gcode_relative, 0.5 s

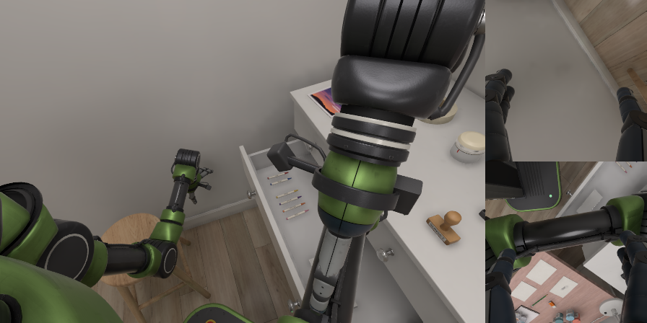R 274 -200 1047, 0 0 -100, 100 0 0, 126, tips 0 -75 146, 12 74 147, -12 74 147. L 572 401 458, 45 16 -88, -89 4 -45, 126, tips 0 75 145, 12 -74 147, -12 -74 147. Camera 117 -207 1361, 53 42 -74, 48 -87 -15

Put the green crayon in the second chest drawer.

T1 G91 G1 X0.2 Y-1.1 Z1.4 A0.0 B0.0 C-0.2 S126.1
T2 G91 G1 X-0.4 Y-2.8 Z2.8 A-0.2 B-1.0 C0.5 S126.1
T2 M100 (thumb) 0.0 -2.0 0.0
T2 M100 (index) 0.0 2.0 0.0
T2 M100 (middle) 0.0 2.0 0.0
